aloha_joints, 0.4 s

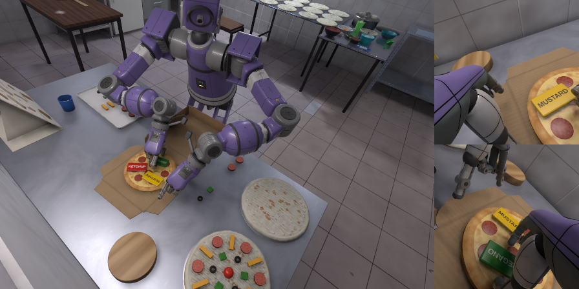R joints 86 21 -75 114 26 -94 75, 481 27 23, 1 1 -100, 100 9 1, 37, tips 15 11 116, 15 82 118, 6 44 68, -10 42 60. L joints 99 53 -82 102 65 -46 47, 570 139 46, -6 -30 -95, -98 21 0, 72, tips 15 13 123, 15 -105 124, 6 -43 74, -10 -40 66. Torso joints 406. Base. Camera 959 380 759, -67 -18 -72, -38 92 12
[1.736, 0.932, -1.428, 1.772, 1.140, -0.809, 0.825, 0.75, 0.015, 0.013, 0.123, 0.015, -0.105, 0.124, 0.006, -0.043, 0.074, -0.010, -0.040, 0.066, 1.503, 0.371, -1.316, 1.986, 0.459, -1.647, 1.304, 0.39, 0.015, 0.011, 0.116, 0.015, 0.082, 0.118, 0.006, 0.044, 0.068, -0.010, 0.042, 0.060, 0.406, 0.000, 0.000, 0.000]

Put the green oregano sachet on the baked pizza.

[1.737, 0.933, -1.427, 1.774, 1.140, -0.810, 0.826, 0.75, 0.016, 0.012, 0.123, 0.015, -0.105, 0.124, 0.006, -0.043, 0.073, -0.010, -0.040, 0.066, 1.498, 0.373, -1.323, 1.983, 0.457, -1.644, 1.305, 0.77, 0.017, -0.016, 0.122, 0.016, 0.106, 0.123, 0.006, 0.044, 0.074, -0.010, 0.041, 0.065, 0.406, 0.000, 0.000, 0.000]
